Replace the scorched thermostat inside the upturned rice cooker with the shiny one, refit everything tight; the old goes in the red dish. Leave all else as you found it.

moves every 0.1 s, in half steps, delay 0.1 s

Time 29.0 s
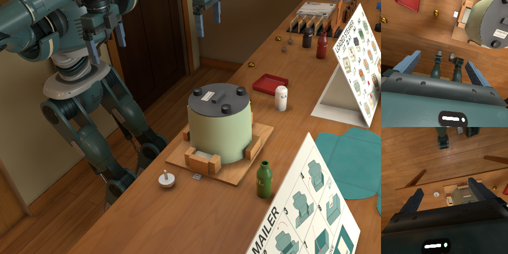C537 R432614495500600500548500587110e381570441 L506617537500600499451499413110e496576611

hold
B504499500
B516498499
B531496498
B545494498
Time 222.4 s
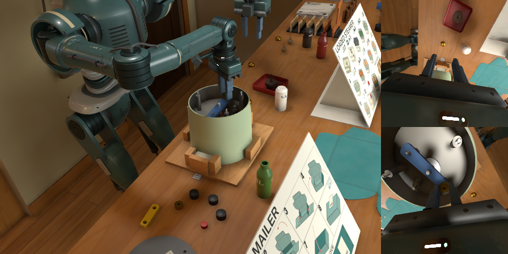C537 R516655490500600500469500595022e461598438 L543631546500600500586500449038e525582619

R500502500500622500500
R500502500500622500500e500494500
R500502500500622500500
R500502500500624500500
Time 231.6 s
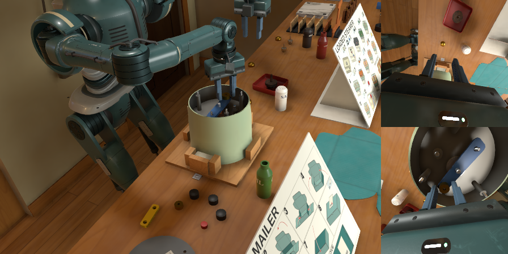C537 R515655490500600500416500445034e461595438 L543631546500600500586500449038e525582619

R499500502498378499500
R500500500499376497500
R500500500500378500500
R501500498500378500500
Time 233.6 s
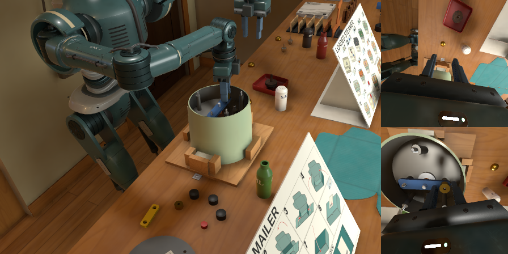C537 R515655490500600500523500597034e461598438 L543631546500600500586500449038e525582619

hold
R500500500500500500466
R500500500500504500500
R500500500500516500500
R501500498500556500500
R501500498500596500500
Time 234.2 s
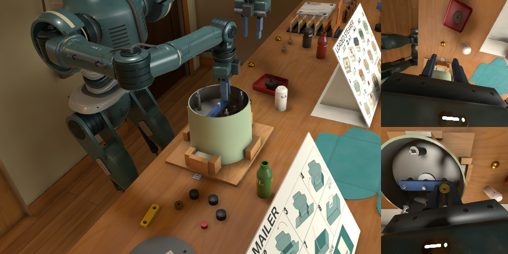C537 R515655490500600500540500591023e461598438 L543631546500600500586500449038e525582619

R501500498500618500500e500494500
R501500498500622500500
R501500498500622500500
R501500498500624500500
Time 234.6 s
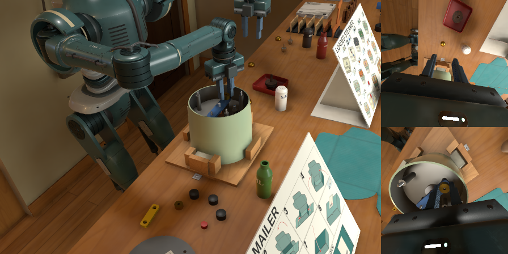C537 R515655490500600500592500539023e461597438 L543631546500600500586500449038e525582619

R501500498500624500500
R500500500500622500500
R500500500500622500500
R500500500500622500500e498490499
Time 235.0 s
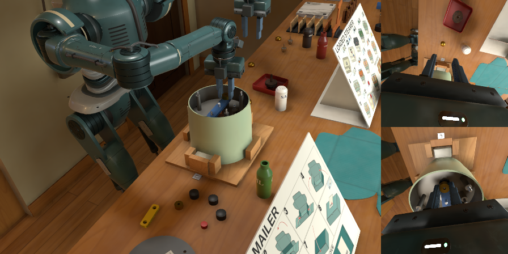C537 R515656490500600500588500452022e461597438 L543631546500600500586500449038e525582619

R500500500500622500500
R500500500502624501500
R500500500502624501500
R501500498500624500500
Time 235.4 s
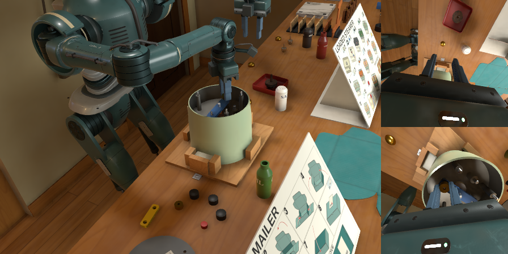C537 R515656490500600500507500400022e461595438 L543631546500600500586500449038e524582619

R501500498500622500500
R501500498502622501500
R501500498502624501500
R501500498500624500500
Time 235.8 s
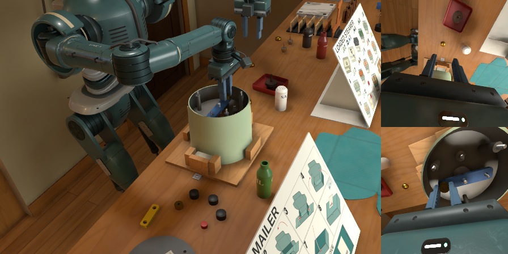C537 R515656490500600500427500432022e461595438 L543631546500600500586500449038e524582619

R501500498500624500500
R501500498500622500500
R501500498500622500500
R501500498500614500500
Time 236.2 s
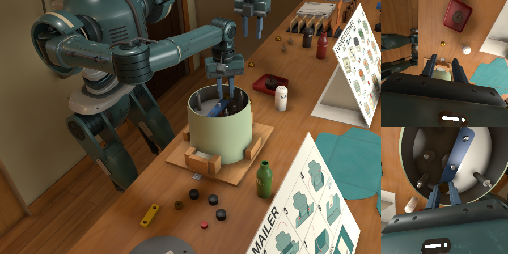C537 R516656490500600500401500513022e461594438 L543631546500600500586500449038e524582619

R501500498500574500500
R499500497500528500500
hold
hold
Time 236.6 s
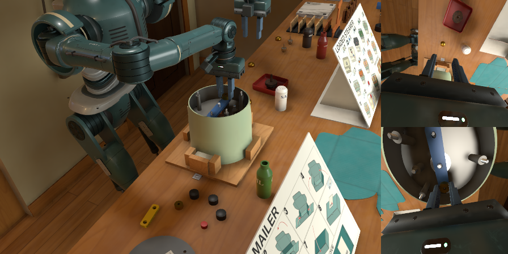C537 R516656490500600500411500545022e461594438 L543631546500600500586500449038e524582619

R501500498500494500512
R500500500500484500500
R500500500500444500500
R500500500500402500500
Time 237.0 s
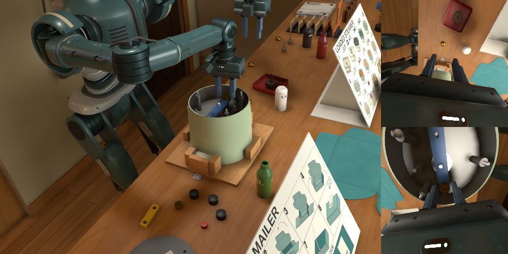C537 R516656490500600500404500529034e461594438 L543631546500600500586500449038e525582619

R500500500500382500500
R500500500500378500500
R500500500500376500500
R500500500500378500500
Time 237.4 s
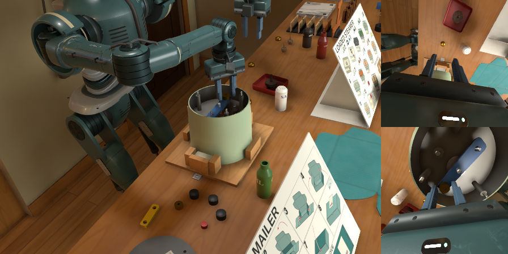C537 R516656490500600500417500445034e461595438 L543631546500600500586500449038e524582619

R500500500500378500500
R500500500500378500500
R500500500500380500500e500496500
R500500500500378500500
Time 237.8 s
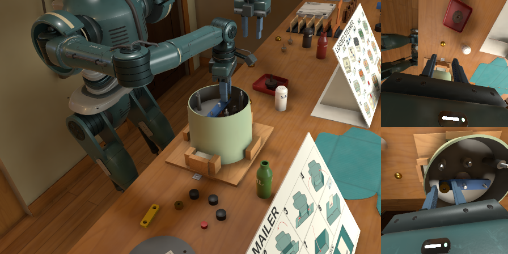C537 R516656490500600500489500401034e461596438 L543631546500600500586500449038e525582619

R500500500500376500500
R500502500500378500500
R500500500501376498500
R500500500501376498500
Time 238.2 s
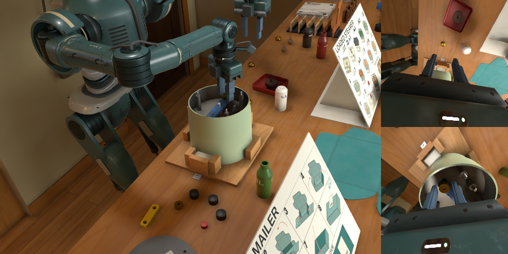C537 R516656490500600500563500422034e461596438 L543631546500600500586500449038e525582619

R500500500500378500500
R500500500500376500500
R499500502500376500500
R500500500500376500500
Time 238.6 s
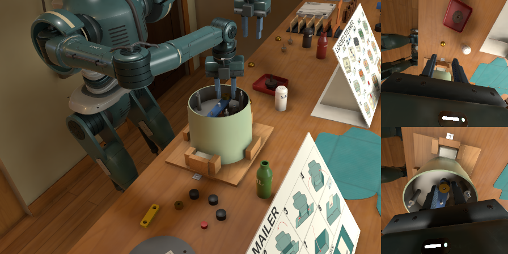C537 R516656490500600500599500512034e461597438 L543631546500600500586500449038e525582619

R500500500500378500500
R500500500500378500500
R500500500498378499500
R500500500498384499500
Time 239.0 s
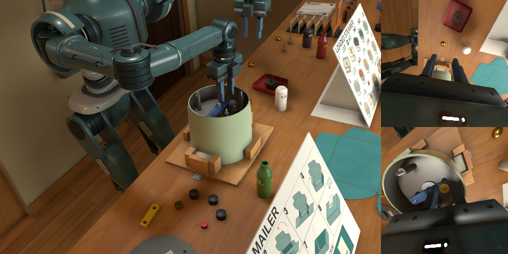C537 R516656490500600500554500584034e461598438 L543631546500600500586500449038e525582619

R500500500500426500500
hold
R500500500500496500500
R500500500
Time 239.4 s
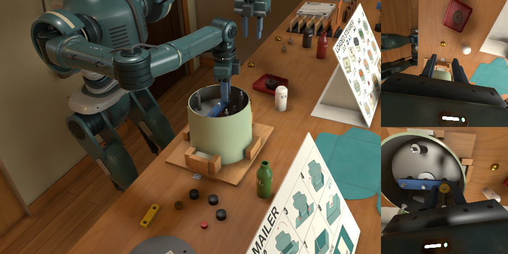C537 R516656490500600500524500597034e461598438 L543631546500600500586500449038e525582619

R500500500500500500466
R500500500500504500500
R500500500500516500500
R500500500500552500500e500494500
R500500500500592500500
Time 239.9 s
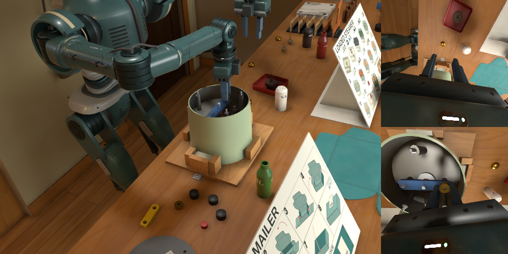C537 R516656490500600500528500596023e461598438 L543631546500600500586500449038e525582619

R500500500500614500500
R500500500500618500500
R500500500500616500500
R500500500500618500500
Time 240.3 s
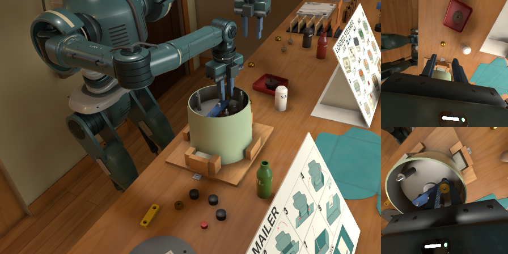C537 R516656490500600500590500543023e461597438 L543631546500600500586500449038e525582619

R500500500500616500500
R500500500500614500500
R500500500500616500500e500494500
R500500500500618500500
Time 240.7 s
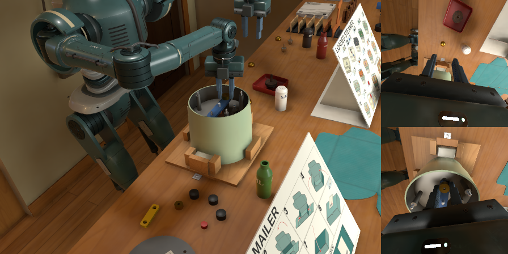C537 R515656490500600500592500461023e461597438 L543631546500600500586500449038e525581619

R500500500500618500500
R500500500500618500500
R500500500500616500500
R500500500500612500500
